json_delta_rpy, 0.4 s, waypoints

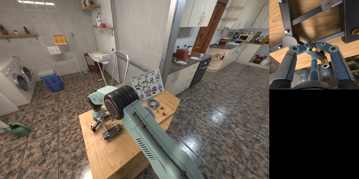R 568 242 59, -1 0 -100, -75 66 1, 12, tips 0 -13 148, 12 7 147, -12 8 147. Base. Camera 50 174 713, 74 -33 -59, -41 -91 0

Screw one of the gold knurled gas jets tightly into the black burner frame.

{"arm": {"position": {"x": -0.5, "y": 0.2, "z": -0.9}, "rotation": {"roll": -0.4, "pitch": 0.1, "yaw": -49.2}, "grip": 0.00, "thumb": {"thumb_x": 0.0, "thumb_y": 13.2, "thumb_z": -7.4}, "index": {"index_x": -16.1, "index_y": -8.8, "index_z": -10.1}, "middle": {"middle_x": 15.3, "middle_y": -10.2, "middle_z": -9.5}}, "base": {"forward": -0.2, "left": 0.2, "turn_left": 0.0}}
